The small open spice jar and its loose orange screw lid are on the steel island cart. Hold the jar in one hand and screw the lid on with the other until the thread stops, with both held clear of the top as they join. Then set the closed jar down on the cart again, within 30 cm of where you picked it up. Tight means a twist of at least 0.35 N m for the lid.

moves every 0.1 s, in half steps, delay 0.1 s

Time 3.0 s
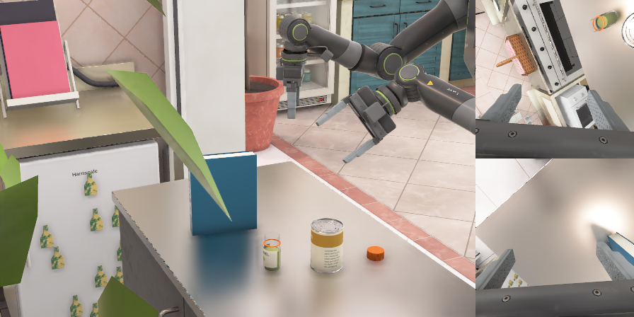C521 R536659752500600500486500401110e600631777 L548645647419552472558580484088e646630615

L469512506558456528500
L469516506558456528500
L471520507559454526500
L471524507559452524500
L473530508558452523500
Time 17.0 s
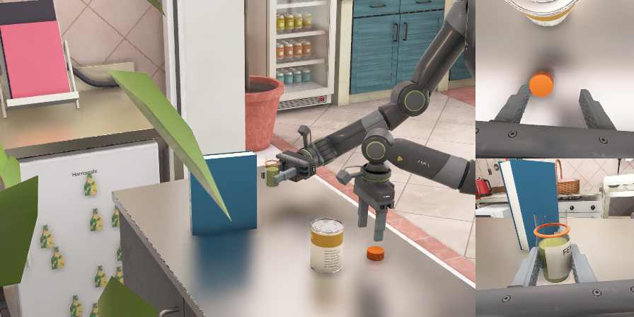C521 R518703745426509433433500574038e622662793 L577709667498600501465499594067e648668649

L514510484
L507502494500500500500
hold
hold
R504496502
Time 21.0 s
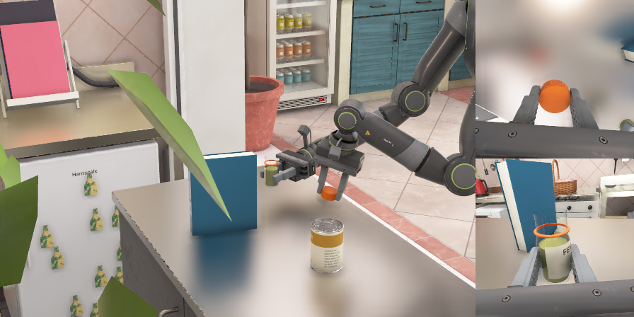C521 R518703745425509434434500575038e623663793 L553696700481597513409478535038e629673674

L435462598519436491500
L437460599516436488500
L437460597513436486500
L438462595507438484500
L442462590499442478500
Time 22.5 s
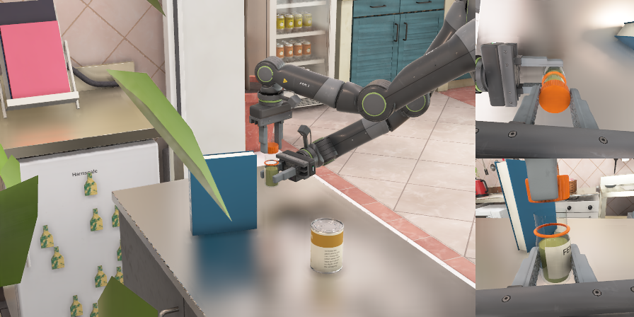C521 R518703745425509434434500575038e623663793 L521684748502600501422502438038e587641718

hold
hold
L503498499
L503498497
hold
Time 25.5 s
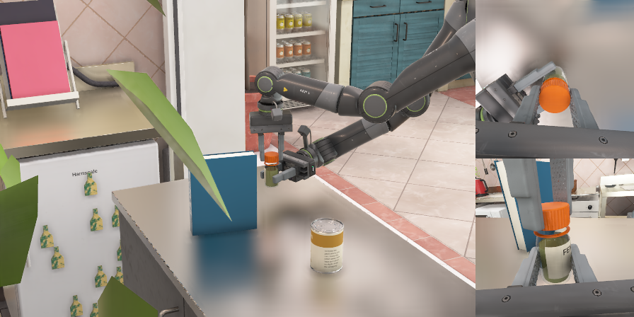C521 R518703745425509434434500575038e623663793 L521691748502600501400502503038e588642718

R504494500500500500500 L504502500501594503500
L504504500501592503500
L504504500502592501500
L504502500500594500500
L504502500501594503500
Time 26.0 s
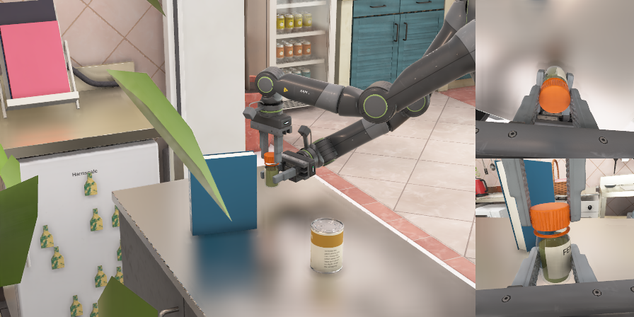C521 R518703745425509434434500575038e623663793 L521691748502600501438500578038e588642718

R504492502 L504502500501592503500
L505504498501592503500
L505504498499594502500
L505504498499594502500
L505504498500592500500
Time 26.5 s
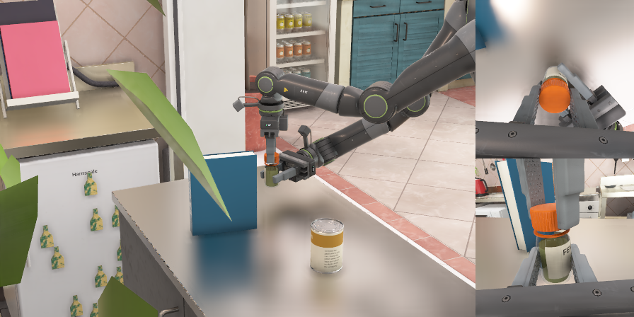C521 R518703745425509434434500575038e623663793 L521691748502600501520498598038e588643718

R504494502 L505504498500592500500
L505502498501594503500
L505502498501594503500
L505504498499592502500
L505502498499582502500
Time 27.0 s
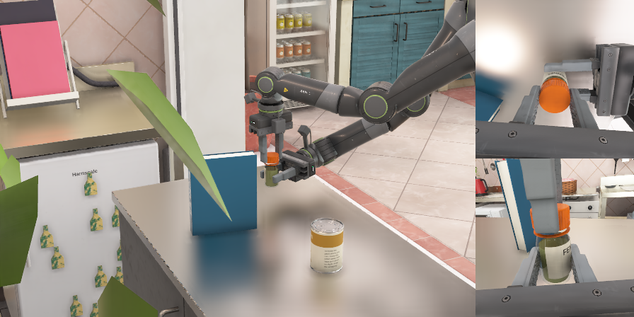C521 R518703745425509434434500575038e623663793 L521691748502600502584498555038e588643718

L505502498499560502500
L505502498500540500500
L505502498500532500500
L505502498499532502500
L505502498499532502500
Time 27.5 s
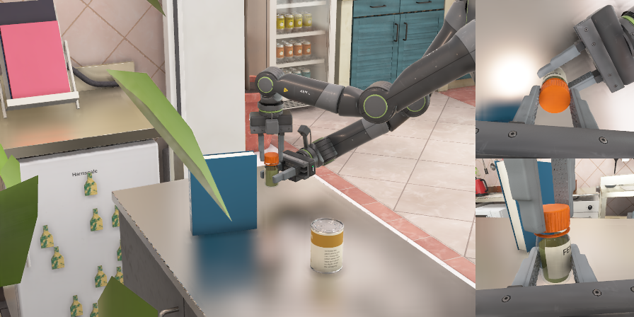C521 R518703745425509434434500575038e623663793 L521691748502600502600498502038e588642718

L505502498500532500500
L503502497500530500500
L503502497499530502500
L505502498499532502500
R505496502500500500500 L504498500500490500500
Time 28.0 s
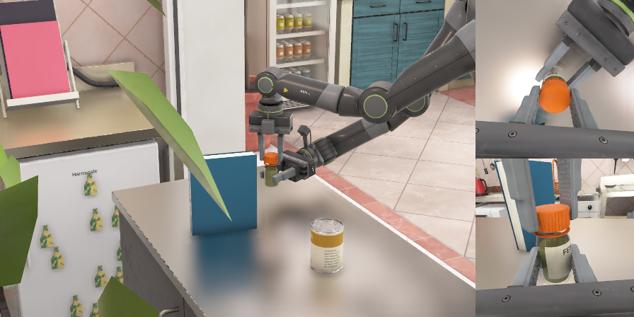C521 R518703745425509434434500575038e623663793 L521692748502600502596499472038e588643718

hold
hold
hold
hold
L504498500500502500500
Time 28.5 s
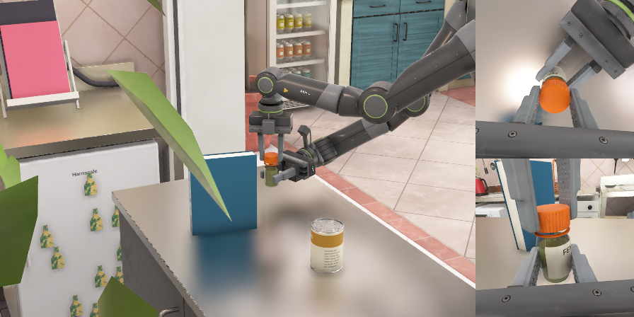C521 R518703745425509434434500575038e623663793 L521692748502600502598499480038e588643718

L504500500500504500500
R504494500 L504502500500506500500
R504494500 L503502499500508500500
L503504499500510500500
L504502500499510502500
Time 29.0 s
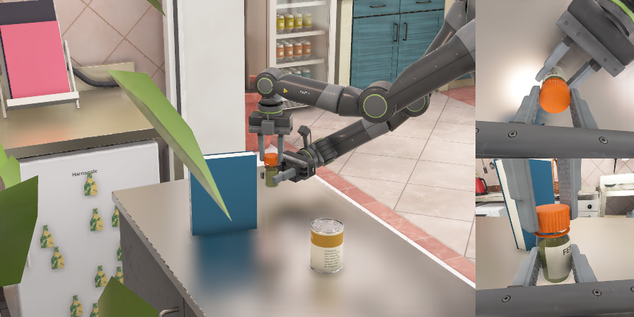C521 R518703745425510435434500575038e623663793 L521692748502600502597498474038e588642718

L505502498499512502500
L504502500499514502500
L504502500500514500500
L504502500500516500500
L504502500499516502500
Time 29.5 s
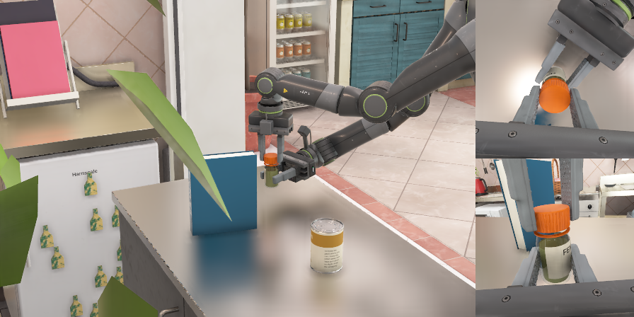C521 R518703745425510435434500575038e623663793 L521692748502600502593498464038e588642719

L504504500499516502500
L504504500500516500500
L504502500502514501500
L504502500501514503500
L504502500499516502500
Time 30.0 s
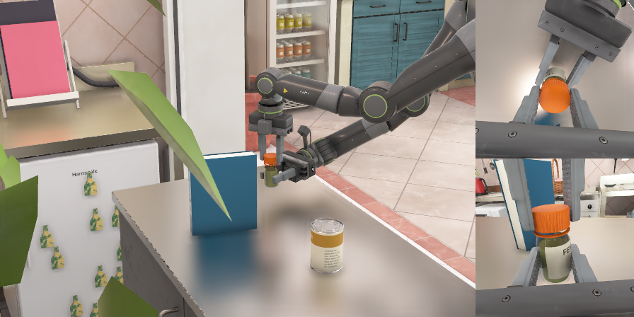C521 R518703745425510435434500575038e623663793 L521692748502600502587499450038e588642718

L504504500500516500500
L504504500500516500500
L504502500499516502500
L504502500499516502500
L504502500500516500500
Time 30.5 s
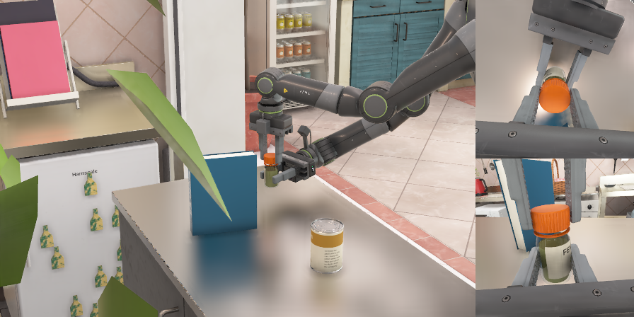C521 R518703745425509435434500575038e623663793 L521692748502600501578499438038e588642719

L504504500500516500500
L504502500501516503500
L504502500501516503500
L504502500500514500500
L504502500500512500500
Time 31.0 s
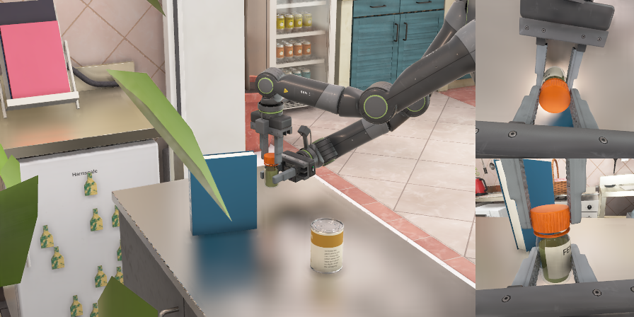C521 R518703745425509435434500575038e623663793 L521692748502600502569500428038e588643718

L504502500499512502500
L504502500499512502500
L504502500500512500500
L504502500500510500500
L503502499500510500500
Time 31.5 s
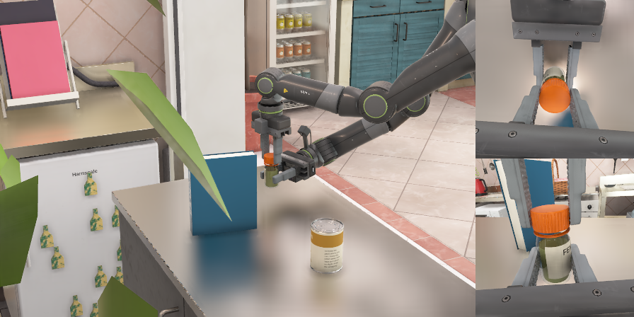C521 R518703745425509435434500576038e623663793 L521692748502600502561500421038e588642718

L504502500499512502500
L504502500499514502500
R506496501500498500500 L504498500500498500500
hold
hold
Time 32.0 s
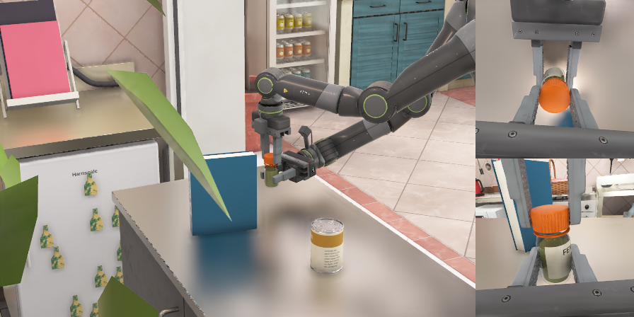C521 R518703745424509436436500577038e624663792 L521692748502600502560500420038e588642718

hold
hold
L504498500500504500500
L504498500500508500500
L504496500500508500500
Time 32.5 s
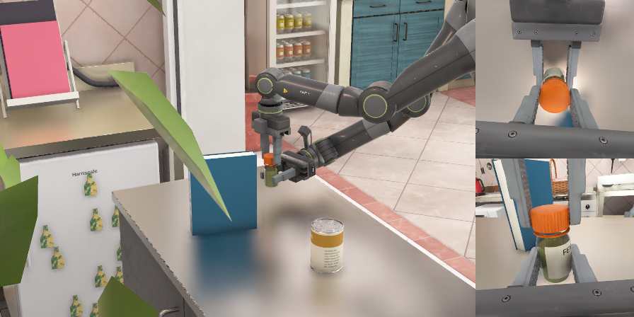C521 R518703745424510436436500576038e624663793 L521692748502600502560500420038e588642718

R504494500500498500540 L504496500500508500500
R504496500500496500540
R506496501500496500540 L504498500
R505496502500496500540
R504494500500496500540
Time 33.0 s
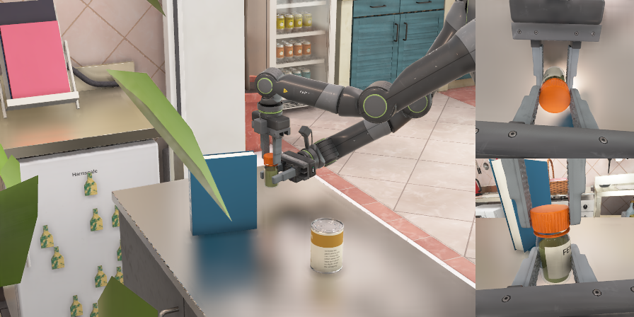C521 R518703745423510437437500578038e625663792 L521692748502600502558500418038e588642718

R506496501500496500532
R506496501
hold
hold
R510494507500498500500
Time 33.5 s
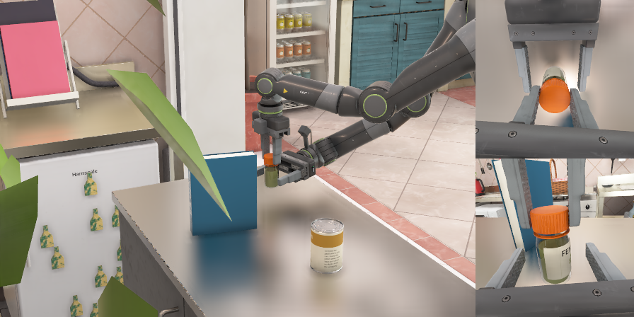C521 R518703745424510436436500576082e624663793 L521692748503600502556500417038e588642718

R518492513500496500500
R533490525500492500500
R545488537500486500500 L504496500
R550488544500484500500 L506496496503498503500
R550486544500484500500 L507498490506494507500
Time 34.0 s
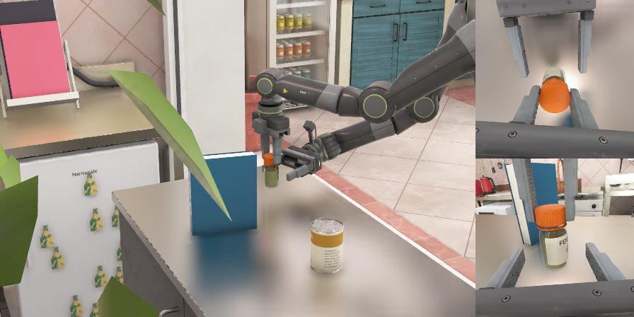C521 R523702750428510431431500572082e631668796 L521692748502600502556500417038e588642718

R540488533500488500500 L511502474508488508500
R526492520499492502500 L518504455508484508500
R512496507 L526506431504476506500
R504496500 L533508410501468503500
R503496497500500500500 L539510401499466497500
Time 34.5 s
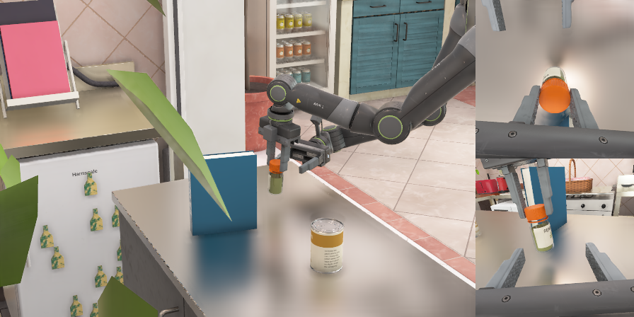C521 R532700758435510425424500565082e638672801 L525694736495600507569509428038e595653710

L540512400496468494500
L539512406494470493500
L535514417492474492500
L528522438492482492500
L520530461495490496500
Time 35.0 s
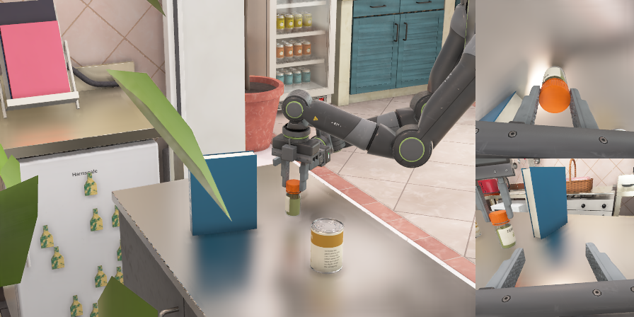C521 R532700758435510425424500565082e638672801 L535698710499600502586502450038e604662694

L512528479
L507520490
L503508497
hold
hold
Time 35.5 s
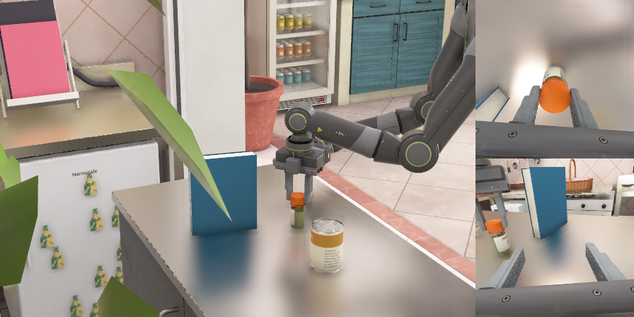C521 R532700758435510425424500565082e638672801 L537703706500600500588500452038e607664690

hold
hold
L502498501
hold
hold
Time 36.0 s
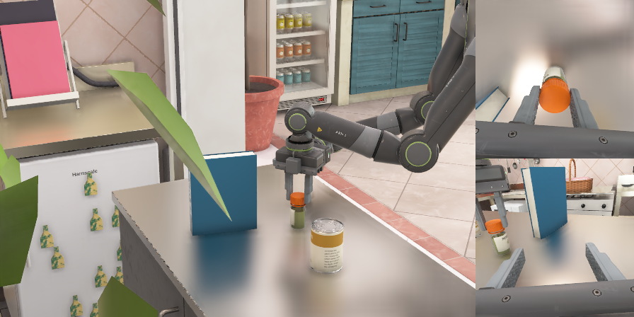C521 R532700758435510425424500565082e638672801 L537703706500600500588500452038e607664690

hold
hold
hold
hold
hold
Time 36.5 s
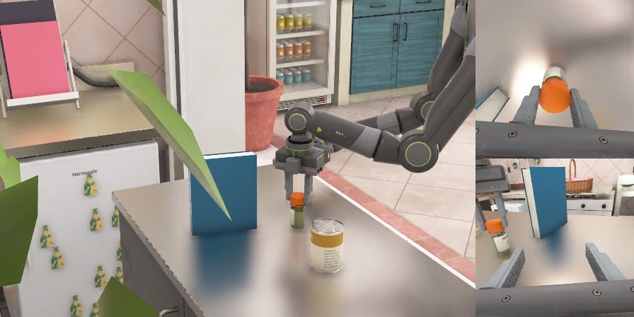C521 R532700758435510425424500565082e638672801 L536703706500600500588500452038e607664690

L502496501500500500540
L502498501500500500540
L502498501500500500540
L504498502500500500540
L504498502500500500536
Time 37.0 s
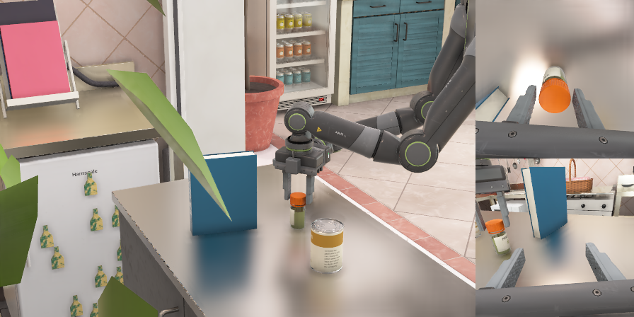C521 R532700758435510425424500565082e638672801 L536703706500600500588500452056e606664690

hold
hold
hold
hold
L502490501
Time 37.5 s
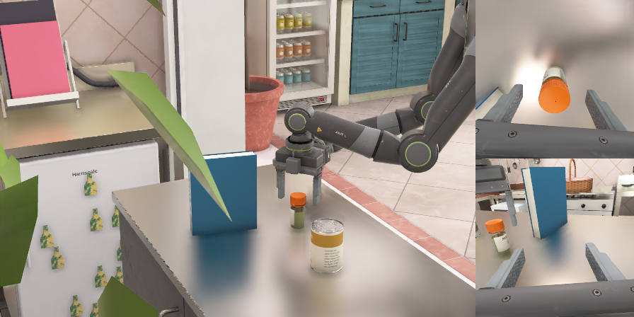C521 R532700758435510425424500565082e638672801 L537703706500600501588500452084e606664690

L502480501
L506466501500498504500
L513456501500498509500
L521456498500500515500
L528464497501500522500
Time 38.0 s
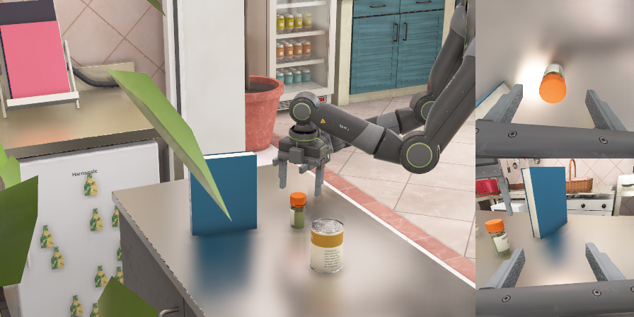C521 R532700758435510425424500565082e638672801 L538696706495600501588504453084e607665689

L534472498504500526500
L531476499504500526500
L525480498503500519500
L518486499501500513500
L509492500
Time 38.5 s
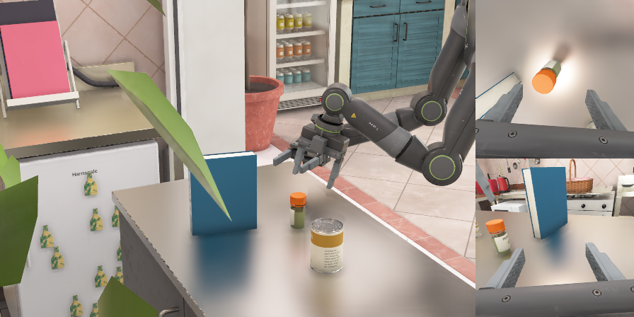C521 R532700758435510425424500565082e638672801 L545689705476597503585523453084e620672687

hold
L502498501
hold
hold
hold
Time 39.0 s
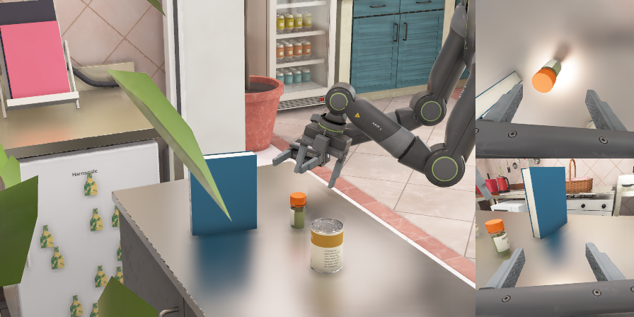C521 R532700758435510425424500565082e638672801 L546689705473596503585525453084e622672687

hold
hold
hold
hold
hold
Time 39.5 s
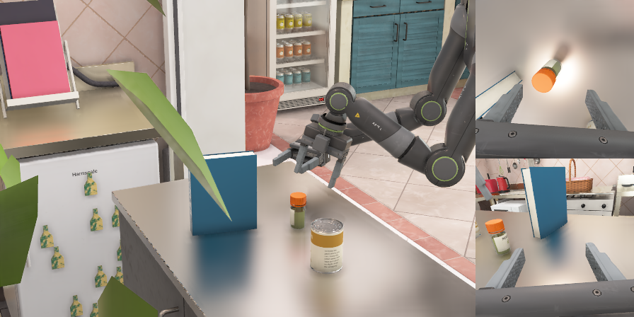C521 R532700758435510425424500565082e638672801 L546689705473596503585525453084e622672687

hold
hold
hold
hold
hold
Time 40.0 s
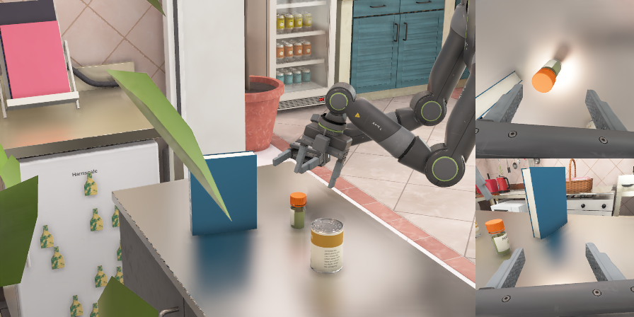C521 R532700758435510425424500565082e638672801 L546689705473596503585525453084e622672687

hold
hold
hold
hold
hold
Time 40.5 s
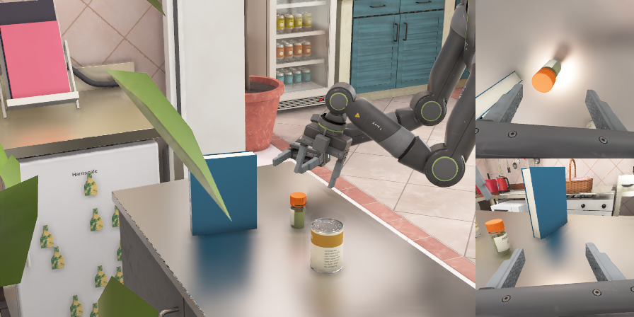C521 R532700758435510425424500565082e638672801 L546689705473596503585525453084e622672687

done
